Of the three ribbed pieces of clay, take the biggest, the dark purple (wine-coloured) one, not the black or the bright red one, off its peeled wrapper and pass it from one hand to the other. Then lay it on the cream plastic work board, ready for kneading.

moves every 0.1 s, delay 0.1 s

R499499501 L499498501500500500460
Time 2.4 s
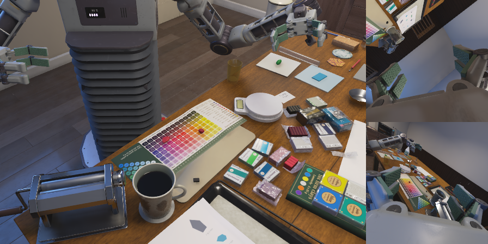C542 R409594409600507498499480402112e312637490 L580594441459507409585467459112e546646552

L500501500502499500460
L503506499505497501460
L505513497509494501469
L508519495512491502500
L509522494515490502500
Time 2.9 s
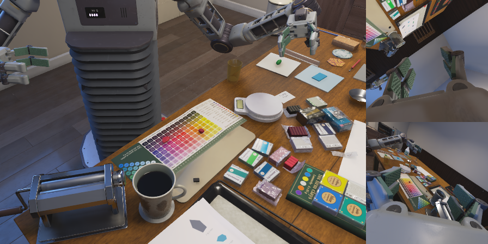C542 R409594409600507498499480402112e312637490 L582598440464515408587471461071e547645554

L510523493516490502500
L509523493516489502500
L509523493515489502500
L509523494515489502500
L509523494516490502500
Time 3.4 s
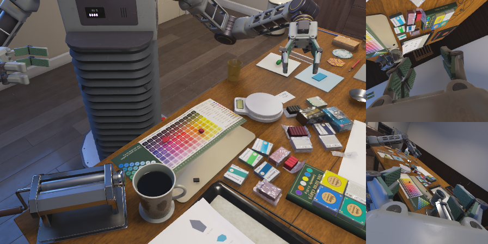C542 R409594409600507498499480402112e312637490 L588611436480539410595485472070e551638560

L509523493516490502500
L508523493516489502500
L507523493515489502500e519479499
L506523493515490502500
L507523494516490502500
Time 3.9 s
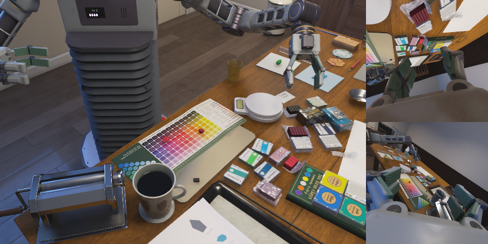C542 R409594409600507498499480402112e312637490 L592624432493563422599495487070e559629562

L506523493516489502500
L505525492514491501500
L504527490510493501500
L503525491506496501500e509490490
L501517494e505494495
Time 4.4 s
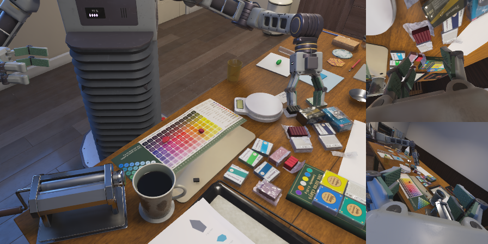C542 R409594409600507498499480402112e312637490 L596639427501579439600500502070e568620556

L499508497
hold
L499498500
hold
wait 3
L498496502
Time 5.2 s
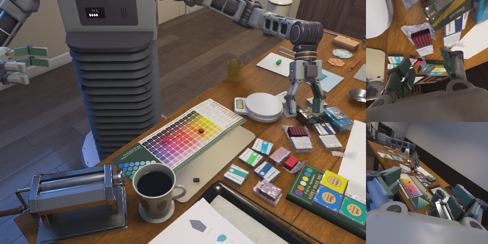C542 R409594409600507498499480402112e312637490 L596643426501580440600500503070e569619555

hold
hold
hold
L500506497
L500515493
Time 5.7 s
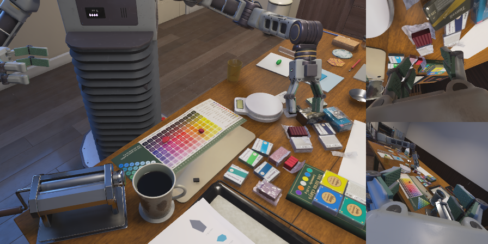C542 R409594409600507498499480402112e312637490 L596642426501580440600500503070e569619555

L500523491
L499526490501501499500
L499524491
L499519493e503498494
L500515496e502498497
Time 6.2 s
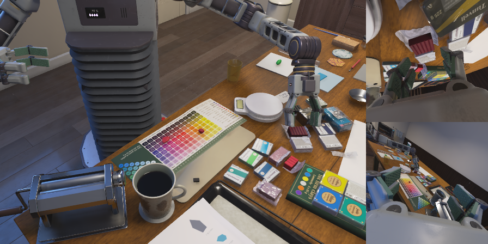C542 R409594409600507498499480402112e312637490 L596654421501580441600500502070e570619552

L499511498
L499507498
L499504499
hold
hold
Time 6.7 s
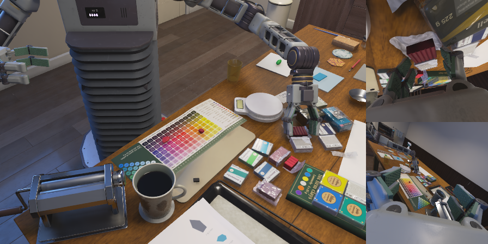C542 R409594409600507498499480402112e312637490 L596660419501580440600500502070e571619551

L499498501499500500490
L499498501500500500490
L499498501500500500490
L499498501500500500490
hold
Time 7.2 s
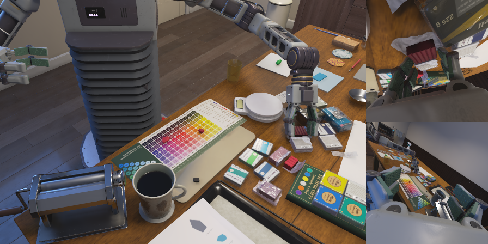C542 R409594409600507498499480402112e312637490 L596660419501580440600500502058e570619551

L500498501500500500497
hold
hold
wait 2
L499493501
L499487501
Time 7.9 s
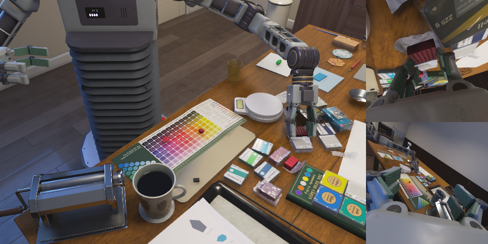C542 R409594409600507498499480402112e312637490 L596660419501580440600500502051e570619551

L498475504
L498465507e502495502
L498464510e502494504
L498471510e501496503
L499483507e501498502
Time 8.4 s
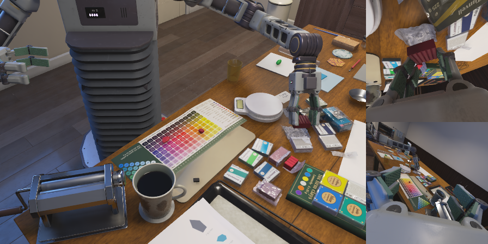C542 R409594409600507498499480402112e312637490 L596648422501580440600500502051e571618552

hold
L499498501
R499498501
R499498501500500500460
R501499501501500500460 L496495500499503498500
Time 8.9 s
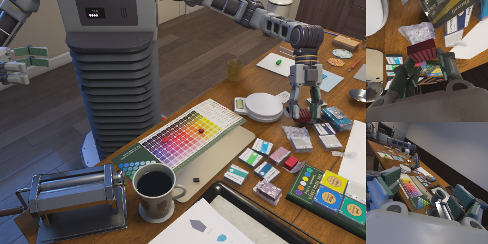C542 R409594409600507498499480402112e312637490 L596644423501580440600500502051e571617553

R504500501503500501460 L492493499498507496500
R509501500506499502460 L487490499497512494500
R513501498509499502475 L483488499497516492500
R517502497511499503500 L482488498497518491500
R520503497513499504500 L481488498496518491500
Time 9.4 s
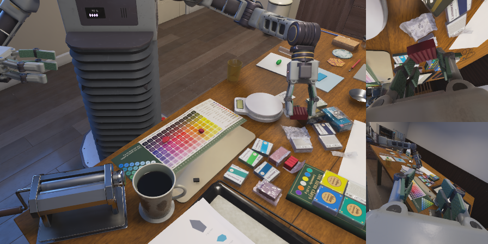C542 R414594408599510500501490401064e313636487 L590641422497578437598490483051e570618554

R521503497513499504500 L481489498496517491500
R521503498513499504500 L480489499495517491500e500497502
R520502498513500504500 L480489498495517491500
R521502498514500504500 L480490498495517491500
R521503497514500505500 L480491498495517491500
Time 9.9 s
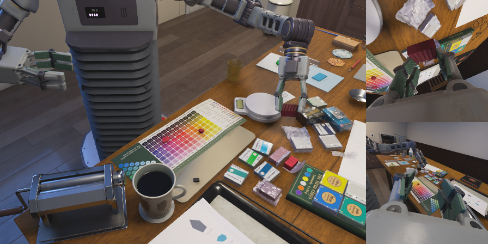C542 R425596406598517505502514401064e316632478 L580636421489574433585472456051e570617555

R521503497513500505500 L480491498494517491500
R520502497513500505500 L480491498494517490500
R521503497513500505500 L479491499493517490500
R521503497513500505500 L479492499493516490500
R521503498513501505500 L479492498493516490500
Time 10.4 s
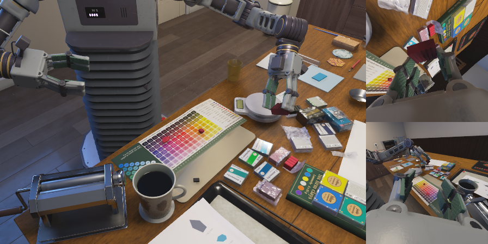C542 R437599404596524511501538407064e322628469 L570633419481569430562453437051e569619555

R521502497513501506500 L479492498493516490500e502498499
R521502497512501506500 L479493498493515490500e502498500
R521502497512501505500 L479494499492515490500
R520502498512502505500 L479493498491515490500
R520502497513502506500 L479493498491515490500
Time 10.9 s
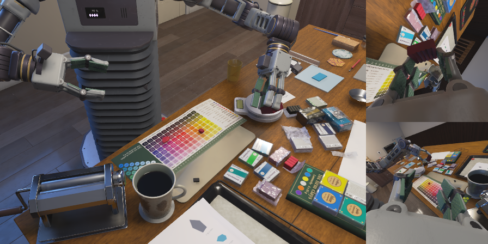C542 R448601402594531516494558419064e329625460 L560630418474564428533436431051e569619556

R521502497513502506500 L479494498492515490500
R521503497512502506500 L479495499491514489500
R521503497512502507500 L479495499490514489500
R521502497512503507500 L478494499490514489500e501499498
R520502497512503507500 L479495498491514489500
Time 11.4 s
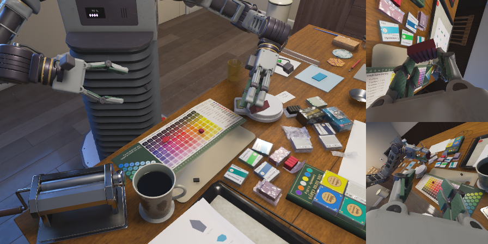C542 R460603400590538521484574435064e338620452 L549628416466558426502421438051e567621556

R520503498512503507500 L479495498490513489500
R521502497512503507500 L479495498489513490500
R521502497512503507500 L478496499489513490500
R521502497511503507500 L479496499489513489500
R521503497511503507500 L479496498489512489500
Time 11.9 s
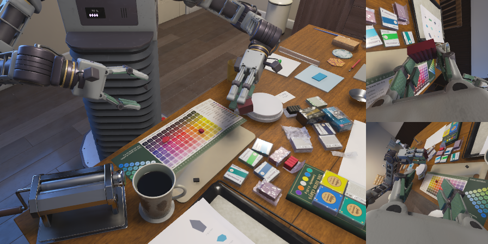C542 R471605398586544525471584453064e349614446 L539627414459551425473414456051e567622555

R521502497511504507500 L479495498489512489500
R520502497511504507500 L478496498488512489500
R520502497511504508500 L478496499488512489500e502499496
R520503497511504508500 L479496499488511489500
R521502497511504508500 L479496499487511489500
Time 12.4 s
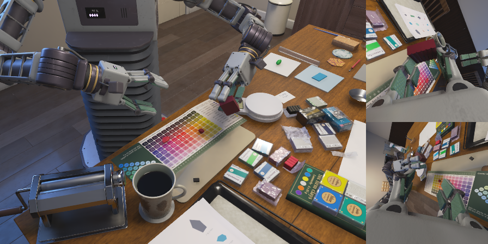C542 R483607396581550530457586473064e360608441 L528625413452545424449416483051e567623553

R521502497510505508500 L479496498487511489500
R521502498510505508500 L479496498487510489500
R519502498509505507500 L479495499487510489500
R517502498509504507500 L478496499487510489500
R514500498507503506500 L479496499487509489500
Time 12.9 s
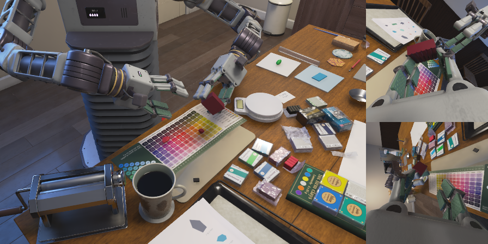C542 R494609394576555534444582493064e374601439 L518624411446537424432427513051e567625551

R511500499505503505500 L481496499487508490500
R507500499503502503500 L485496499490507493500
R503499500502501501500 L490497500494505495500
L495498501
R499498501500501500500
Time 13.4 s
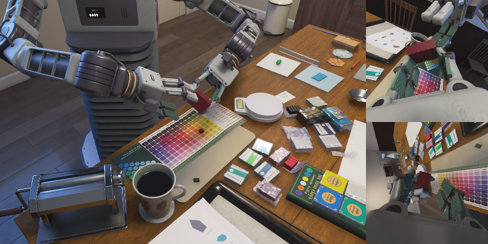C542 R499610393574557536439579501064e382597438 L510623410442532425426441532051e567626548

hold
hold
hold
L500498501499500500500
R499497502
R498497502 L499498501
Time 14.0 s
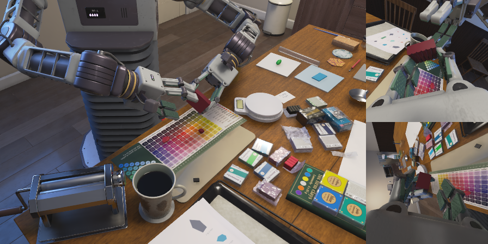C542 R499610393574557535438579502064e382597438 L510623410442532425426441533051e567626549

R498497502
hold
hold
R506502502500499500500
R513506504
R519510507500499500500
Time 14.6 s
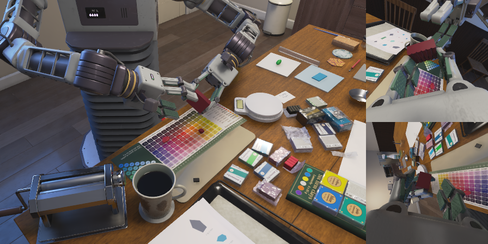C542 R499610393574557536438579502064e383597438 L510623410442532425426441533051e567626549

R520511507500499500500
R517510507
R512507506
R507505505
R504502504
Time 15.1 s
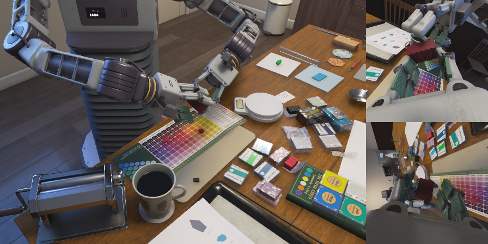C542 R509616396573557537438579501064e391597440 L510623410442532425426441533051e567626549

R501500503
hold
hold
R499498501500500499472
hold
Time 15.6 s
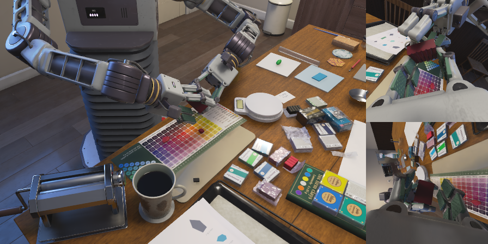C542 R510617396573557537438579501064e392597441 L510623410442532425426441533051e567626549

hold
R499498502
hold
hold
R499498502500500500496
hold
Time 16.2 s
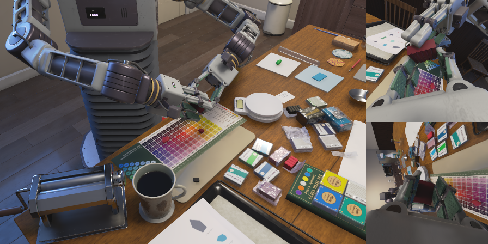C542 R510617396574557537439579501038e392597441 L510623410442532425426441533051e567626549

hold
hold
hold
L499499501500500500528
hold
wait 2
